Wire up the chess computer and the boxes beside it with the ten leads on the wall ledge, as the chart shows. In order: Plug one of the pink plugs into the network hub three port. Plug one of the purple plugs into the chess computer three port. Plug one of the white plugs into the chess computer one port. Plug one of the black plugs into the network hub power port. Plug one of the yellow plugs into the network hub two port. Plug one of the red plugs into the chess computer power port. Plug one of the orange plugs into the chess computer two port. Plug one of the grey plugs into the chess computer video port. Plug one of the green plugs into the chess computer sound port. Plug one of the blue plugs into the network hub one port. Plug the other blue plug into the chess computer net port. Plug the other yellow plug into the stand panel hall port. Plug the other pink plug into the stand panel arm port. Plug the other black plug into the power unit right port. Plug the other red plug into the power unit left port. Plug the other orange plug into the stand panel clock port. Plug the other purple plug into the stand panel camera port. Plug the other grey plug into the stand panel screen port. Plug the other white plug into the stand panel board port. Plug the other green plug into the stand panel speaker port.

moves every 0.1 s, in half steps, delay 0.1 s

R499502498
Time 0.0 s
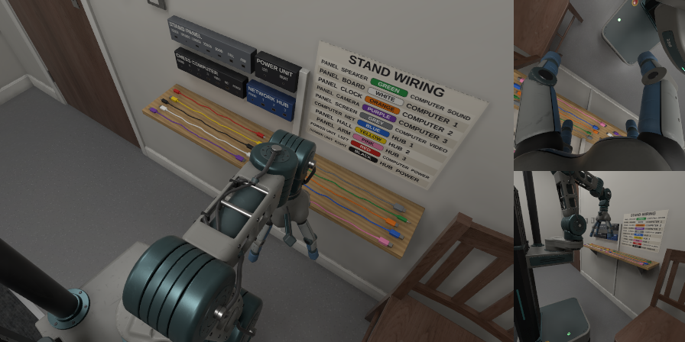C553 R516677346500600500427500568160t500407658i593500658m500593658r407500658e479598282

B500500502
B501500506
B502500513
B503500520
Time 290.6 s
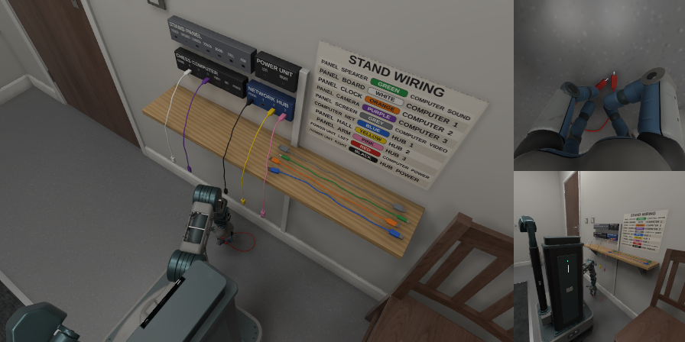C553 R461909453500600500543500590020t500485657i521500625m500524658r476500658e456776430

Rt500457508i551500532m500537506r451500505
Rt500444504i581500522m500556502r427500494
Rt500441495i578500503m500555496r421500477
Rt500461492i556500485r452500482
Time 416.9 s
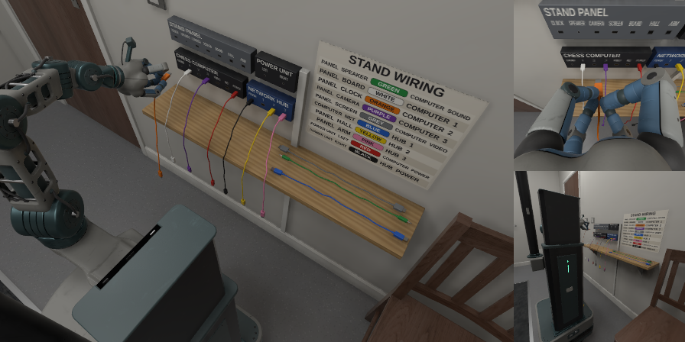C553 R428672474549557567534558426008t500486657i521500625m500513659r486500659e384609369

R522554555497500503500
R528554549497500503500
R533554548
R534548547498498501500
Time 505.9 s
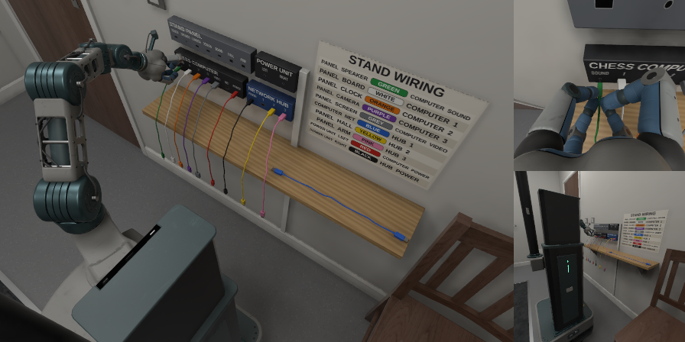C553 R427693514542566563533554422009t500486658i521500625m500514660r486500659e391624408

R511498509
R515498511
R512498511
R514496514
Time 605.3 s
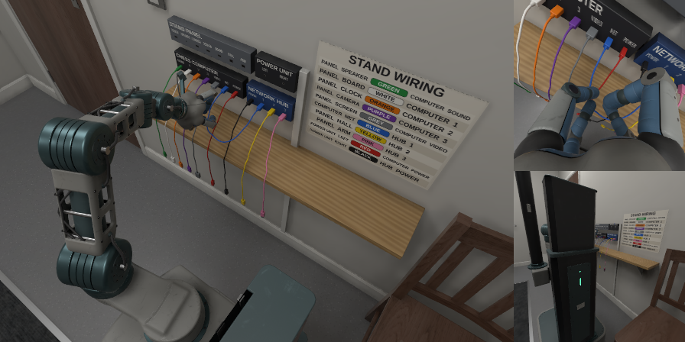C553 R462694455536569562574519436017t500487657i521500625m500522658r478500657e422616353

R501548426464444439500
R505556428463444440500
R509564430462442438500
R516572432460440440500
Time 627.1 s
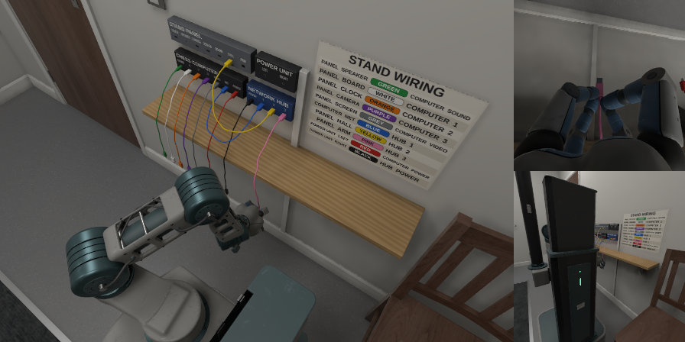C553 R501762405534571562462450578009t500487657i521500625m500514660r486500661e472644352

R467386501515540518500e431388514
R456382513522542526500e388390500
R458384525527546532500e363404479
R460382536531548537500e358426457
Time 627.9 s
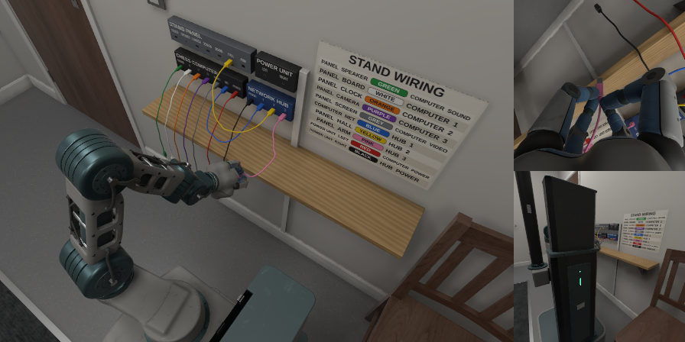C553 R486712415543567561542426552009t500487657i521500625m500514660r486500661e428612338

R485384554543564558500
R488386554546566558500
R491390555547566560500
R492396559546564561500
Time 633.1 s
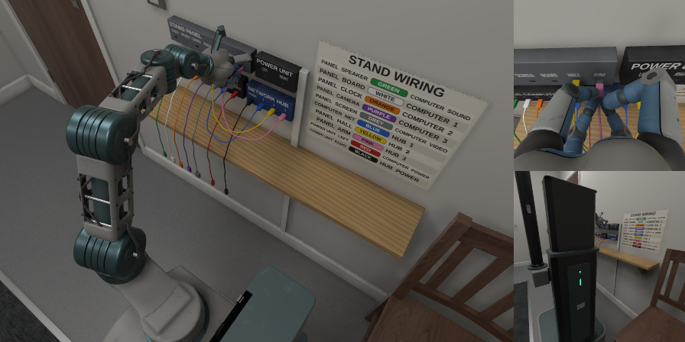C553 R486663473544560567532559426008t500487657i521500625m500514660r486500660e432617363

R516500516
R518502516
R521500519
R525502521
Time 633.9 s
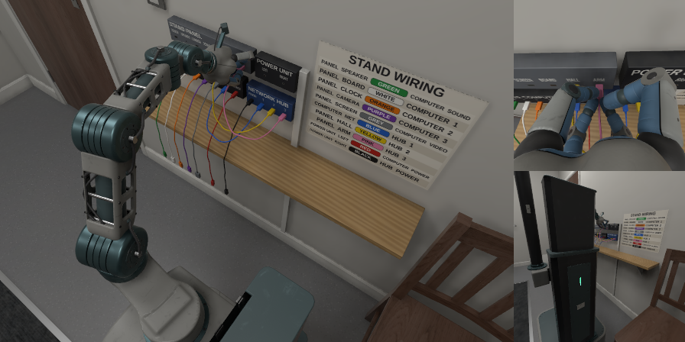C553 R488662474543561567532559426008t500487657i521500625m500514660r485500660e434618365

hold
R517504514
R509504511
R506504508
R505504506
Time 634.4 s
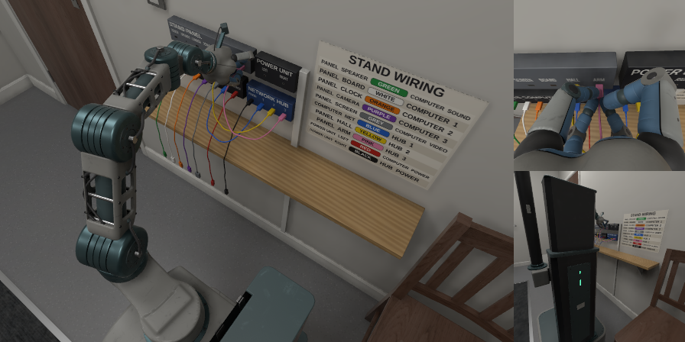C553 R488662474543560567532559426008t500487657i521500625m500514660r485500660e433617364

R505504506
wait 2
R504504505
R501504502
R499504498
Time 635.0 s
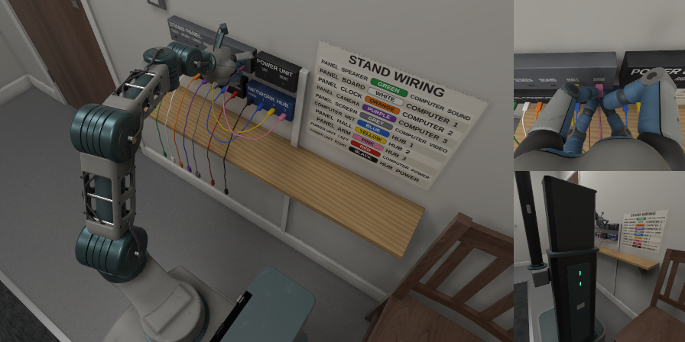C553 R488662474544559567532560426008t500487657i521500625m500514660r486500660e433617364

R497502497
hold
R500502497
hold
R499502498
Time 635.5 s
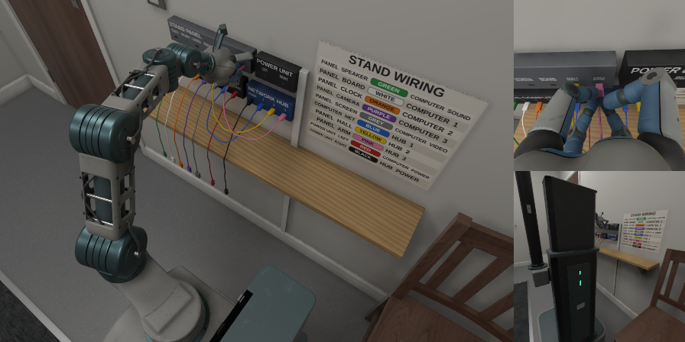C553 R487663474544559568532560427008t500487657i521500625m500513660r486500660e432617363

hold
hold
Rm500506500r494500500
hold
Rm500506500r494500500
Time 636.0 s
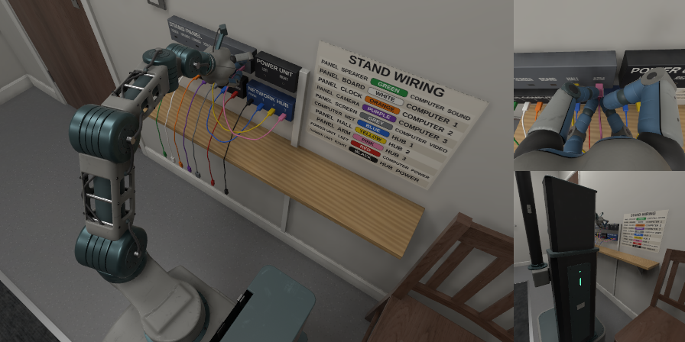C553 R487663474544559568532560427011t500487657i521500625m500517660r482500660e432617363

Rm500506500r495500500
Rm500504499r498500499
Rr498500499
Rm500501499r499500498
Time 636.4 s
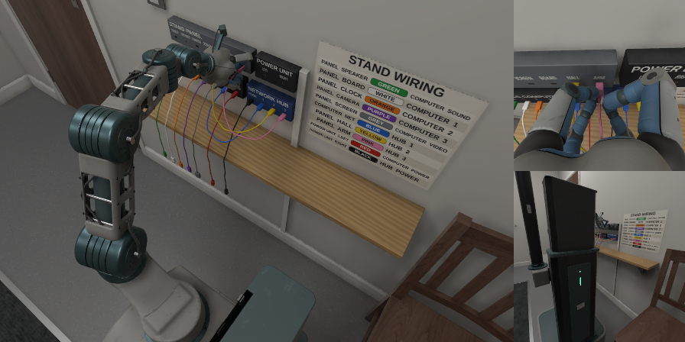C553 R487663474544559568532560427017t500487657i521500625m500522659r478500659e432617363

Rm500500499
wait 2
R497496497
R495494491
R486488480
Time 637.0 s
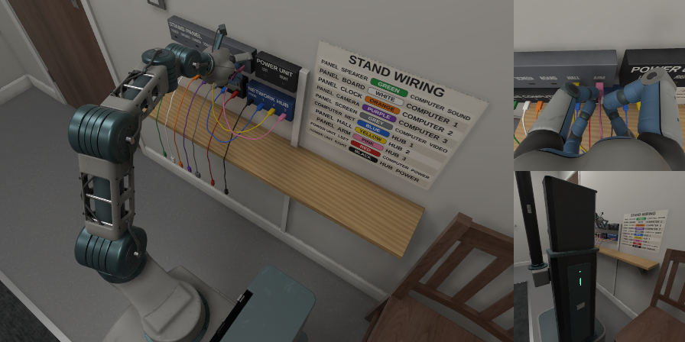C553 R487662473544559568532560427016t500487657i521500625m500522658r478500658e432617363

R479486468499498498500
R470490455494494492500
R461500447487486485500
R457518439478476474500
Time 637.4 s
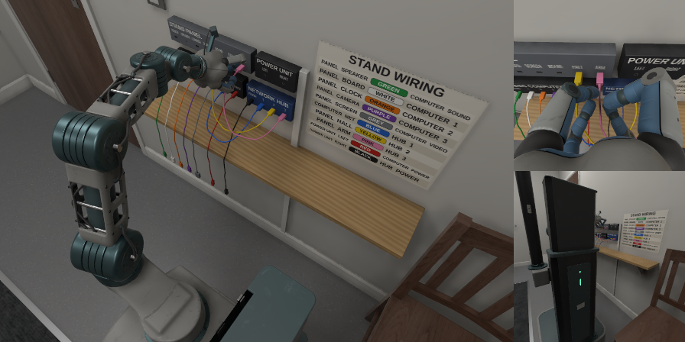C553 R481660466544559567537556426016t500487657i521500625m500522658r478500658e429615356

R455538436469468463500
R456560435462456451500
R456578438455448443500
R459588438451442442500
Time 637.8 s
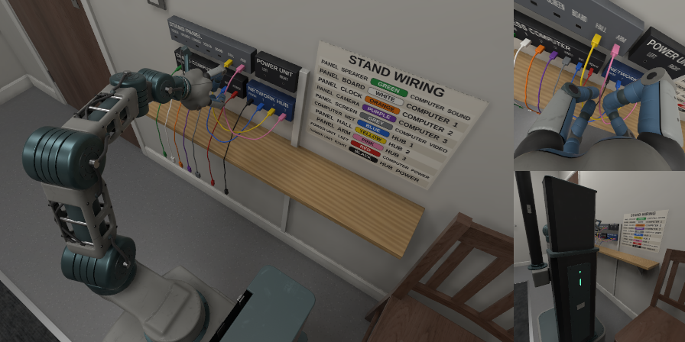C553 R470672450544562565574515435016t500487657i521500625m500522658r478500658e421612343

R460592440451440442500
R464598441451438442500
R471604446453438440500
R477608451454436439500
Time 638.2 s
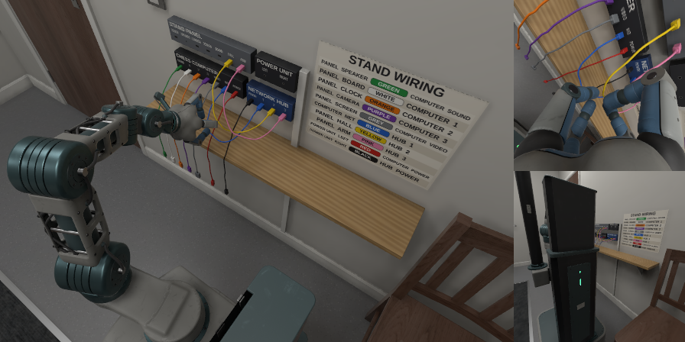C553 R463694438543566562590461479016t500487657i521500625m500522658r478500658e419612340

R481612456454434439500e497518531
R488614458454434439500e500526544
R492616460454434439500
R496616464458434441500
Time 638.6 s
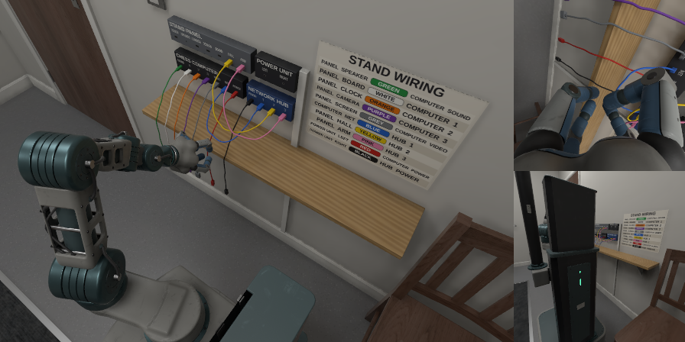C553 R460718429543567560559428537016t500487657i521500625m500522658r478500658e419617349

R499616467461436444500
R501612473463444450500
R505610481468452456500
R509608492475460464500
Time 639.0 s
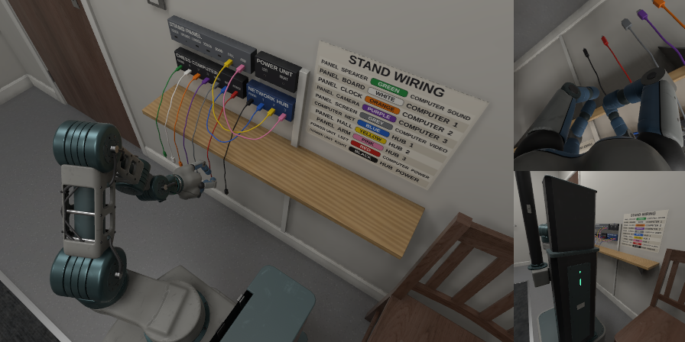C553 R460742423543567560507431572016t500487657i521500625m500522658r478500658e422630368

R511606501480468470500
R514600507484476477500
R513594510487480482500
R512580511490484485500
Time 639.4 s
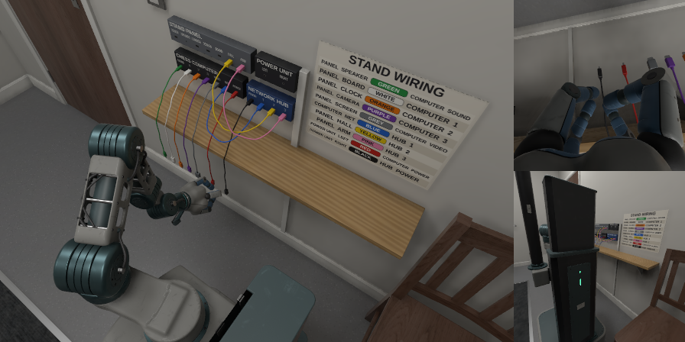C553 R463764424543567560480442579016t500487657i521500625m500522658r478500658e425651384

R509564511491488489500
R506544508495492494500
R504528505497494497500
R503512500
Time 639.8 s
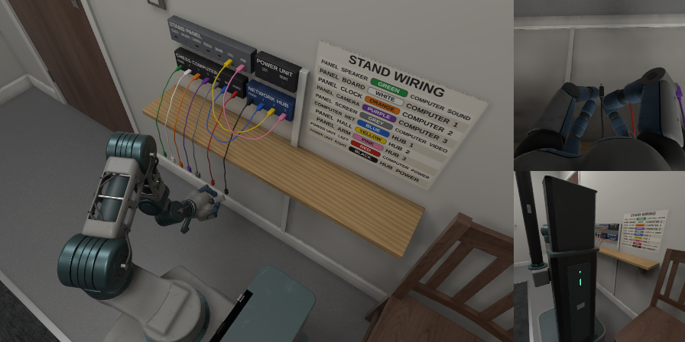C553 R464775426543567560470447580016t500487657i521500625m500522658r478500658e427662389

hold
R500500500
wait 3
R505500512498502501500
R509502524495504504500
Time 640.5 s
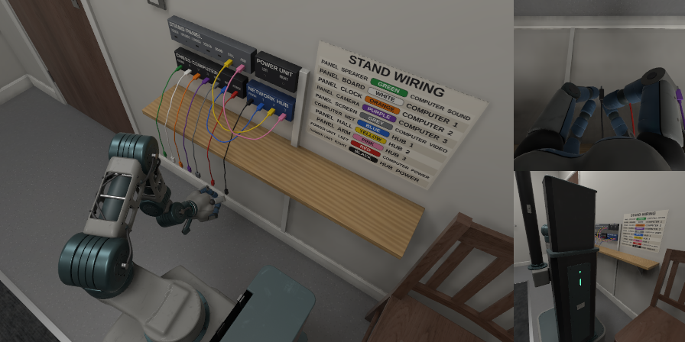C553 R464776426543567560470447580016t500487657i521500625m500522658r478500658e428662390

R517504536492504506500
R522504545491506508500
R522504542492504506500
R517502530495502504500
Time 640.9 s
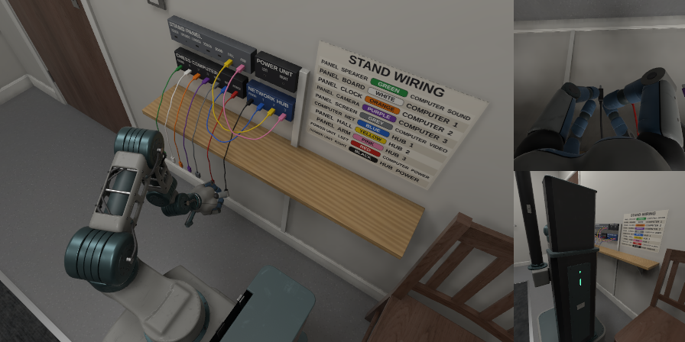C553 R468777434542572555476450583016t500487657i521500625m500522658r478500658e433659394

R513500518
R509500511
R505500506
hold
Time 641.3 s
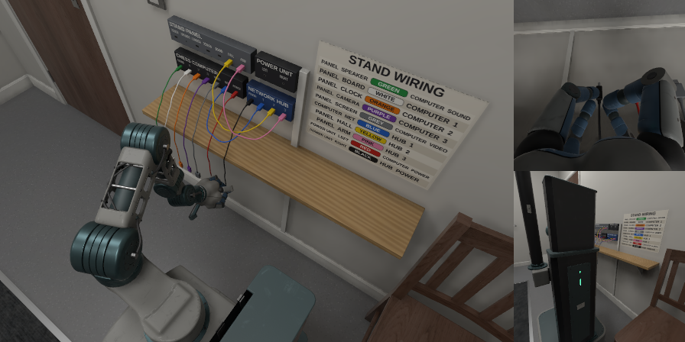C553 R471777437542573554477451584016t500487657i521500625m500522658r478500658e435659395

hold
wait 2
Rm500494500r506500500
hold
Rm500494500r506500500
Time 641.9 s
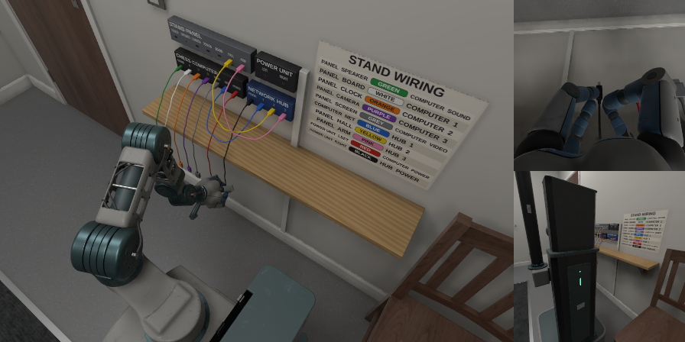C553 R471777438542573554477451584012t500487657i521500625m500518658r481500658e435659395

Rm500493499r506500500
Rm500493499r506500500
Rm500494500r506500500
Rm500493499r507500499
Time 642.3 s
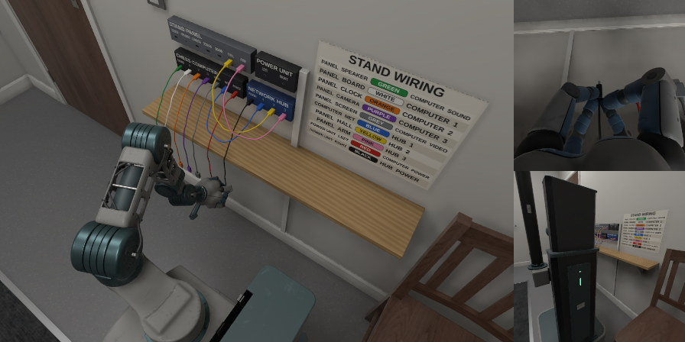C553 R471777438542573554477451584009t500487657i521500625m500515659r484500660e435659395

Rm500491497r508500498
hold
hold
R497500497
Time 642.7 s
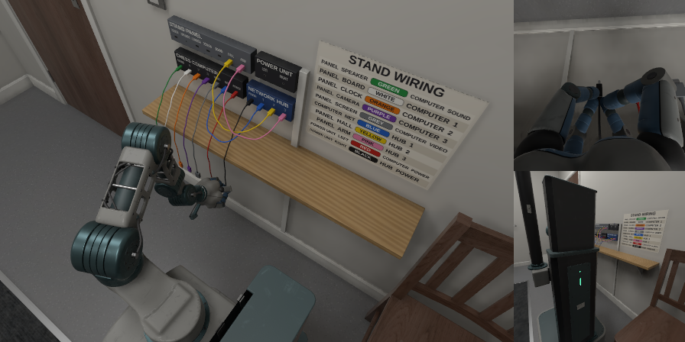C553 R471777438542573554477451584009t500487657i521500625m500514660r485500661e435659395

R495494494
R491482486
R487468482502498499500
R484446474503498497500
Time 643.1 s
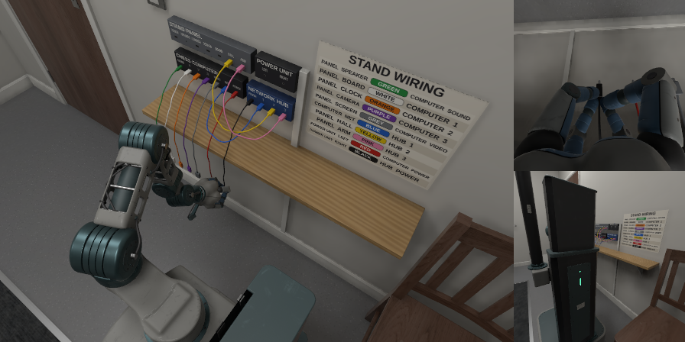C553 R469774436542573554476451584009t500487657i521500625m500514660r485500661e434657394

R481428471504498499500
R483408470507502502500
R487394472509508505500
R492384475516518513500e481402409
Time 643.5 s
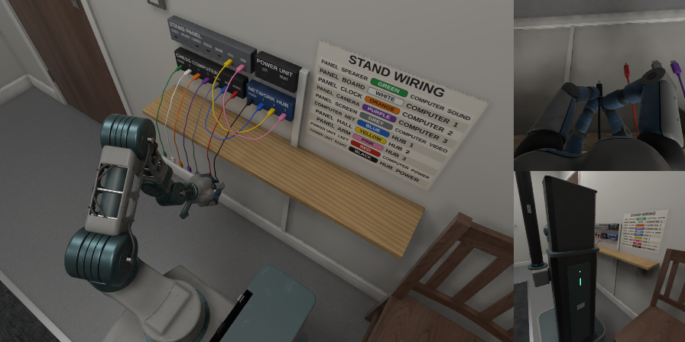C553 R465754429541571557478447582009t500487657i521500625m500514660r485500661e429638382

R502382480521528519500
R510380487526536528500e485416385
R516380494529544535500e485424382
R520378499533550543500
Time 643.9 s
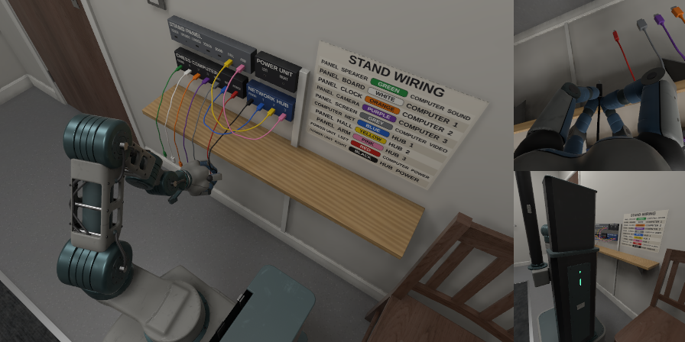C553 R467729426543568560510431572009t500487657i521500625m500514660r485500661e425620358

R524382504537554547500
R527384511539558550500
R530384517541560555500
R532384520543562558500
